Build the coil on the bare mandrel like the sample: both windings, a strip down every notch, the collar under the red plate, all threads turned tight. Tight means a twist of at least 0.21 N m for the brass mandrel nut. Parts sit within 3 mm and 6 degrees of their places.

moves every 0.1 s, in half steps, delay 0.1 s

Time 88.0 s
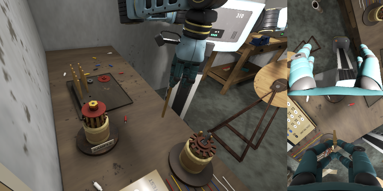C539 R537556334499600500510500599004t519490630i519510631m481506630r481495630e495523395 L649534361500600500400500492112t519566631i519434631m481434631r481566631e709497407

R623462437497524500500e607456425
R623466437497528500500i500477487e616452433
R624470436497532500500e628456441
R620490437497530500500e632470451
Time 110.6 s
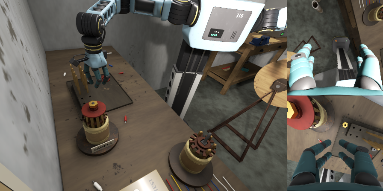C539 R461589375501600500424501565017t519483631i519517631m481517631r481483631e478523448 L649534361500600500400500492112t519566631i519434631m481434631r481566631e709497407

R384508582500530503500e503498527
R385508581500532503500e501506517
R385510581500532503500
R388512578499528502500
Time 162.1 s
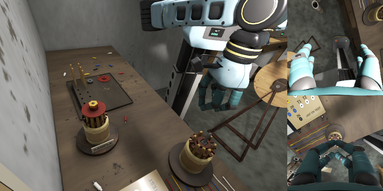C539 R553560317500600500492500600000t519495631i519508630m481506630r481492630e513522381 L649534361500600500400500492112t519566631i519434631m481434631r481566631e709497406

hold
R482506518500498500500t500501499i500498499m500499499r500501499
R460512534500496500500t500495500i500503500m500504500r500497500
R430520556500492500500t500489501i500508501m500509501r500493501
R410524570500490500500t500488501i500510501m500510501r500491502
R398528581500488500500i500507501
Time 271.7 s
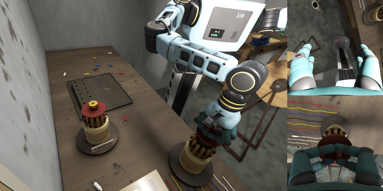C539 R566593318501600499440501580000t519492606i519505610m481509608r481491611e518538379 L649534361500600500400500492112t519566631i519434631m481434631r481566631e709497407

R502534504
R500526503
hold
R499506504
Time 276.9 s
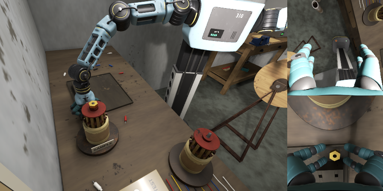C539 R448638370506599489413500450036t519474611i519526610m481526611r481474611e480535425 L649534361500600500400500492112t519566631i519434631m481434631r481566631e709497406

hold
hold
hold
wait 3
R502508501500498500500
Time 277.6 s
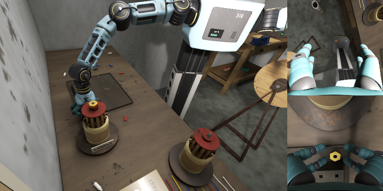C539 R448638370506599489413500450036t519474611i519526610m481526611r481474611e480535425 L649534361500600500400500492112t519566631i519434631m481434631r481566631e709497406

R503520500
R504526501
R504526501
R503518503
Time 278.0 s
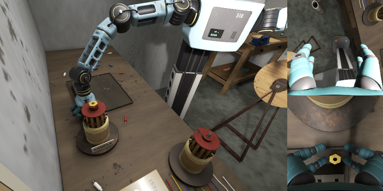C539 R448641370506599489414500449036t519474611i519526610m481526611r481474611e481537423 L649534361500600500400500492112t519566631i519434631m481434631r481566631e709497406

hold
hold
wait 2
Rt500510499i500489499m500490499r500510499
hold
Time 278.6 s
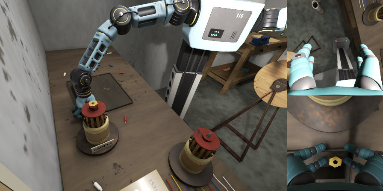C539 R449643370506599489414500449036t519474611i519526610m481526611r481474611e481539422 L649534361500600500400500492112t519566631i519434631m481434631r481566631e709497406

hold
Rt500504499i500497499m500498499r500502499
Rt500501498i500498498m500495497r500505497
Rt500503497i500495496m500491494r500509494
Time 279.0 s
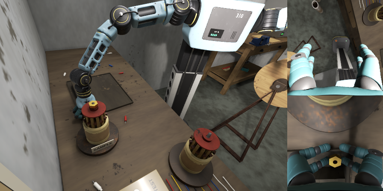C539 R449643370506599489414500449016t519483610i519516609m481520611r481480611e481539422 L649534361500600500400500492112t519566631i519434631m481434631r481566631e709497406

Rt500505495i500491493m500487491r500513491
Rt500505496m500487491r500513491
Rt500503498i500495497
Ri500499500
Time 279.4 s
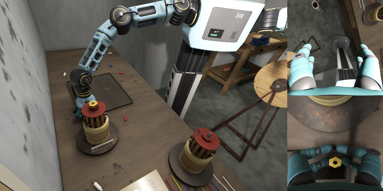C539 R449643370506599489414500449005t519488606i519509604m481519609r481481609e481539422 L649534361500600500400500492112t519566631i519434631m481434631r481566631e709497406

Rm500488492r500512492
Ri500501501
R502484501t500500499i500501501m500489493r500511493
R502464501500498500500t500499500i500502501
R502432501500496500500r500510494
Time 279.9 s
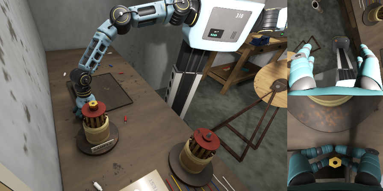C539 R449642370506599490414500449004t519488606i519508604m481519609r481481609e481539422 L649534361500600500400500492112t519566631i519434631m481434631r481566631e709497406

R502402501500494500500
R502376504500490500500t500501500i500499500r500512493
R502362504500488500500t500501499i500499499m500488492r500512492
R507356501500488500500t500501499
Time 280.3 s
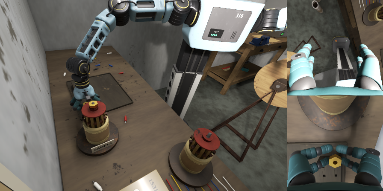C539 R449627370507599490416500446005t519488606i519509604m481519609r481481609e478531429 L649534361500600500400500492112t519566631i519434631m481434631r481566631e709497406

R518356494501488498500e494462556
R539364486501484498500e498474546
R562376477501480498500m500488493r500512493
R587396467501472498500i500500501r500511493
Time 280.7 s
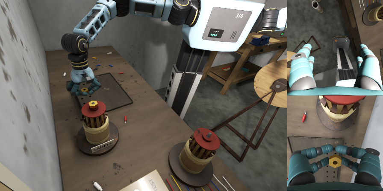C539 R452604368507599490421500439004t519488606i519508603m481519609r481481609e477523439 L649534361500600500400500492112t519566631i519434631m481434631r481566631e709497406

R608418461501464498500m500489493
R623440453500460500500
R631458449500460500500
R636472446500460500500
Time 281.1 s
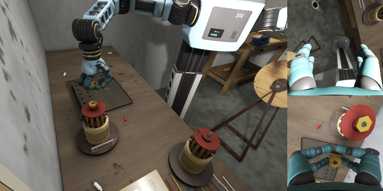C539 R469591361509599492434500425004t519488606i519509604m481519609r481481609e477522441 L649534361500600500400500492112t519566631i519434631m481434631r481566631e709497406

R638482447501462498500
R639486446501464498500
R636488446501464498500
R636488446498464499500
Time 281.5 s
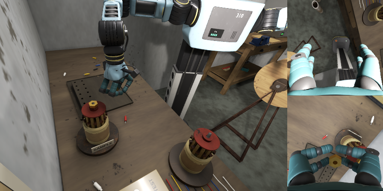C539 R491588352510599495451500413004t519488606i519509604m481519609r481481609e478524433 L649534361500600500400500492112t519566631i519434631m481434631r481566631e709497406

R638488447498462499500i500501500
R638486447498462499500
R638486447500460500500e538524401
R638488447500458500500e548518396
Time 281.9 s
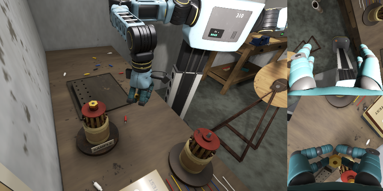C539 R513586343511599497470500404005t519488606i519509604m481519609r481481609e481529419 L649534361500600500400500492112t519566631i519434631m481434631r481566631e709497406

R636488446500456500500i500499500
R636488446498456499500
R638486447498456499500
R637488449498454499500
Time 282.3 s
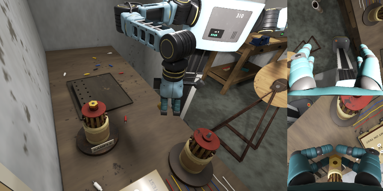C539 R535585334512599500495501400004t519488606i519509604m481519609r481481609e489532403 L649534361500600500400500492112t519566631i519434631m481434631r481566631e709497406

R631488449498452499500
R621492454498452499500
R610494458498454499500i500501500
R598500463497462500500
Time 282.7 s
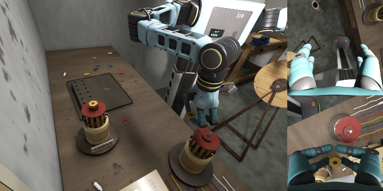C539 R556583326512599504521501402004t519488606i519508604m481519609r481481609e503533388 L649534361500600500400500492112t519566631i519434631m481434631r481566631e709497406

R587508467
R569520475
R541532486
R518532494i500499500
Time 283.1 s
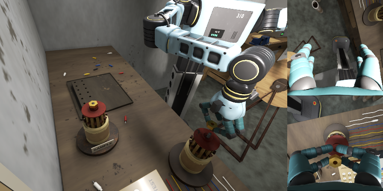C539 R570585320511599505534501406005t519488606i519509604m481519609r481481609e517534379 L650534361500600500400500492112t519566631i519434631m481434631r481566631e709497407

R504522501
hold
R497502503500500500500
hold
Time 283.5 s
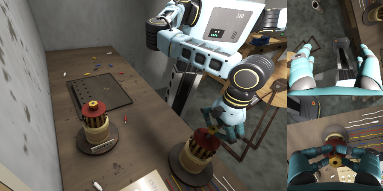C539 R572589320511599504534500406004t519488606i519508604m481519609r481481609e519536379 L649534361500600500400500492112t519566631i519434631m481434631r481566631e709497407

hold
Ri500501500
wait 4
R499498504i500499500
hold
hold
R497498503
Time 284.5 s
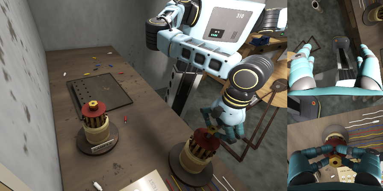C539 R571589320511599504534500406004t519488606i519509604m481519609r481481609e519536379 L649534361500600500400500492112t519566631i519434631m481434631r481566631e709497407

hold
Ri500501500
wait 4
Ri500499500
hold
hold
R503502503
R505506504497500500500
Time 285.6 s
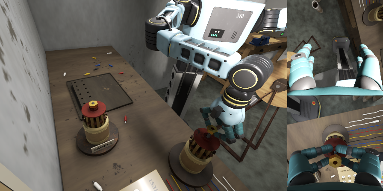C539 R571589320511599504534500406004t519488606i519508604m481519609r481481609e519536379 L649534361500600500400500492112t519566631i519434631m481434631r481566631e709497407

R505510504i500501500
R503512503
R502512501
R500514503
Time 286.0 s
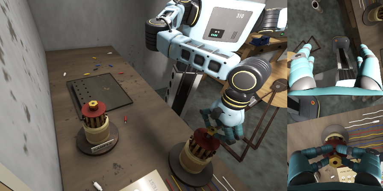C539 R572591320511599503534499406005t519488606i519509604m481519609r481481609e519536379 L649534361500600500400500492112t519566631i519434631m481434631r481566631e709497407

R500514503
R500514503i500499500
R500510503
R500506503
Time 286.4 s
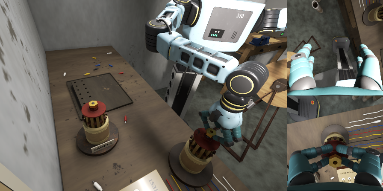C539 R572593320511599503534499406004t519488606i519509604m481519609r481481609e519537379 L649534361500600500400500492112t519566631i519434631m481434631r481566631e709497407

hold
hold
Ri500501500
hold
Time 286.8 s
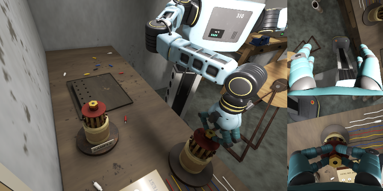C539 R572594320511599504534500406004t519488606i519508604m481519609r481481609e519538379 L649534361500600500400500492112t519566631i519434631m481434631r481566631e709497407

hold
R500498503500502500500
R500498503500504500500
R500498503500508500500i500499500
R502498501499510502500
R502498501499516502500
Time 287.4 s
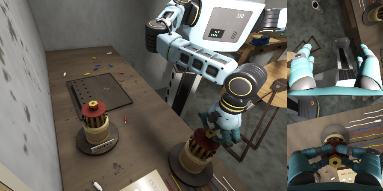C539 R572594320511599503533500405005t519488606i519509604m481519609r481481609e519538379 L649534361500600500400500492112t519566631i519434631m481434631r481566631e709497407

R503498500499526502500
R503498497500542500500
R501498493500562500500i500501500
R499498489500590500500
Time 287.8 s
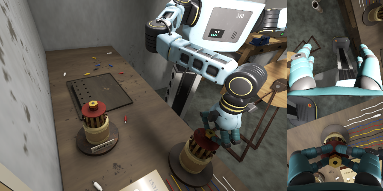C539 R572594319511599502520500402004t519488606i519508604m481519609r481481609e519538379 L649534361500600500400500492112t519566631i519434631m481434631r481566631e709497407

R497498485500618500500
R492498482500636500500
R489498482500644500500
R483498486499646502500i500499500
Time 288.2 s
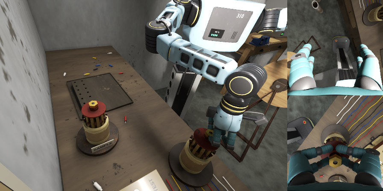C539 R572594316510599496463500407005t519488606i519509604m481519609r481481609e519538379 L649535361500600500400500492112t519566631i519434631m481434631r481566631e709497407

R481498489499648502500
R478498495499648502500
R477498499497648500500
R476498503497648500500
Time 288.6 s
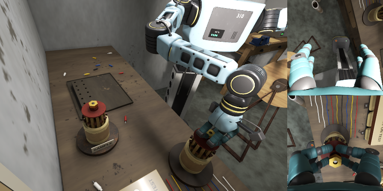C539 R568594313503599490407500464004t519488606i519509604m481519609r481481609e519538379 L649535361500600500400500492112t519566631i519434631m481434631r481566631e709497407

R477498509500648500500
R478498516500648500500i500501500
R480498520500648500500
R485498524499648502500
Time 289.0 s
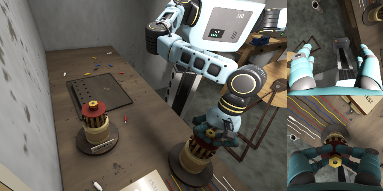C539 R564594313495599491411500545004t519488606i519508604m481519609r481481609e519539379 L649534361500600500400500492112t519566631i519434631m481434631r481566631e709497407

R488498526502648501500
R494498529502648501500
R498498530502648501500i500499500
R504498530502648501500
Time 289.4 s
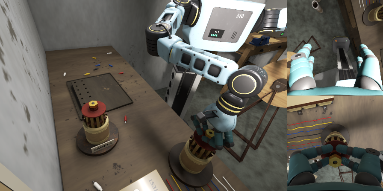C539 R561594316490599497473500596005t519488606i519509604m481519609r481481609e520541379 L649534361500600500400500492112t519566631i519434631m481434631r481566631e709497407

R509498529502648501500
R515498526502648501500
R519498524502646501500
R523498520500646500500i500501500
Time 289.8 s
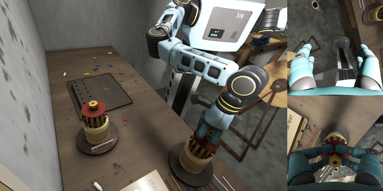C539 R562595321491599506553499585004t519488606i519508604m481519609r481481609e521543379 L649534361500600500400500492112t519566631i519434631m481434631r481566631e709497407

R524498515500646500500
R526498509500648500500
R527498505500644500500
R523498501500628500500
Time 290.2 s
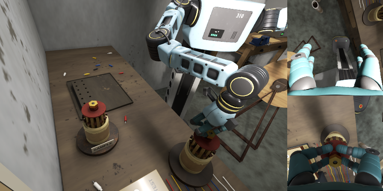C539 R565595323498599511598500518005t519488606i519509604m481519609r481481609e522546380 L649534361500600500400500492112t519566631i519434631m481434631r481566631e709497407

R520498499500606500500i500499500
R514498499501576498500
R508498499501550498500
R504498501500526500500
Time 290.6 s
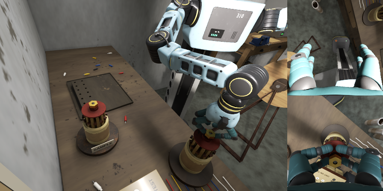C539 R569595323505599510590500455004t519488606i519509604m481519609r481481609e523548380 L649534361500600500400500492112t519566631i519434631m481434631r481566631e709497407

R503498503500512500500
hold
Ri500501500
hold
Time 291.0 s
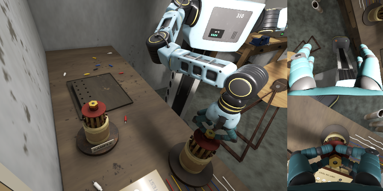C539 R569595322507599509584500445004t519488606i519508604m481519609r481481609e523548381 L649534361500600500400500492112t519566631i519434631m481434631r481566631e709497407

hold
R500498503499498502500t500499500i500502500m500491494r500509494
R500498503499496502500t500493503i500508504m500497498r500503498
R499498504500492500500t500487505i500515506m500505501r500495501
R499498504500488500500t500487505i500516506m500507502r500493502
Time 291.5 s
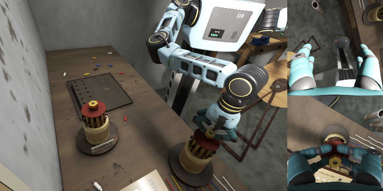C539 R569595322506599509584500446013t519484607i519513606m481520609r481480609e523548380 L649534361500600500400500492112t519566631i519434631m481434631r481566631e709497407

R498498506500482500500m500508502r500492502
R496498505500474500500t500496501r500495502
R493498505500460500500m500502500
R490498505500440500500
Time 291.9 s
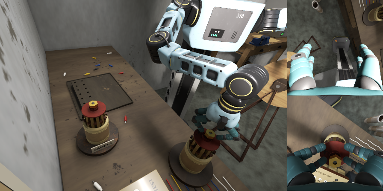C539 R569594323505599510590500456037t519474611i519526611m481527611r481473611e523548380 L649534361500600500400500492112t519566631i519434631m481434631r481566631e709497407

R485498505497410500500
R479498503497384500500r500500499
R476500500497366500500
R477500496497358500500
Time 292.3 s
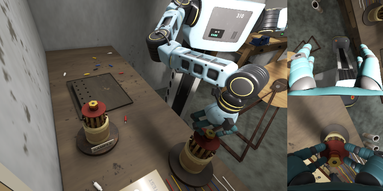C539 R566594323500599510600499506037t519473611i519527611m481527611r481473611e522546380 L649534361500600500400500492112t519566631i519434631m481434631r481566631e709497407

R478498492496356499500
R481498489497356497500
R485498484497354497500
R487498481497354497500
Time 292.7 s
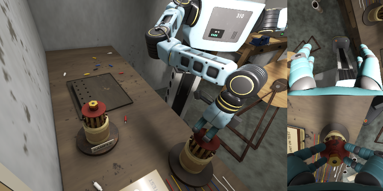C539 R563594321494600506565499576037t519473611i519527611m481527611r481473611e521543380 L649534361500600500400500492112t519566631i519434631m481434631r481566631e709497407

R493500481497354497500
R497498479500354497500
R504498480500354497500
R507498480500354497500
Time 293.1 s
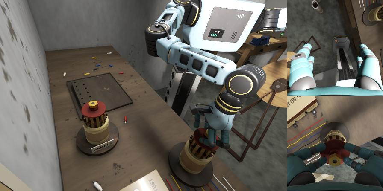C539 R562595317494600500488499599037t519473611i519527611m481527611r481473611e520541380 L649534361500600500400500492112t519566631i519434631m481434631r481566631e709497407

R513498482501354496500
R515500486503354497500
R519498490503354497500
R522498493501356498500
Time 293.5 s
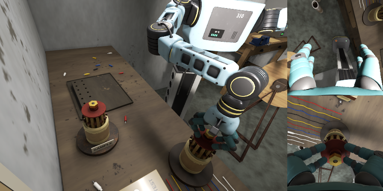C539 R564595314497600497419499558037t519473611i519527611m481527611r481473611e521539379 L649534361500600500400500492112t519566631i519434631m481434631r481566631e709497407

R523498498501356498500
R524500502501354498500
R522498508503354500500
R519498511504354501500
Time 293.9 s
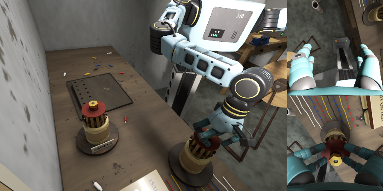C539 R568595313500600498402500480037t519473611i519527611m481527611r481473611e523538378 L649534361500600500400500492112t519566631i519434631m481434631r481566631e709497407

R518498516503354503500
R516500519503358503500
R513500519502372501500
R507498517500394500500
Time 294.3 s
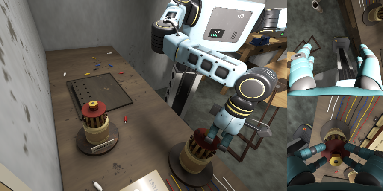C539 R571595316500600500447499415037t519473611i519527611m481527611r481473611e524537377 L649534361500600500400500492112t519566631i519434631m481434631r481566631e709497407

R504498514500424500500
R501498511500452500500
R499498507500474500500
hold
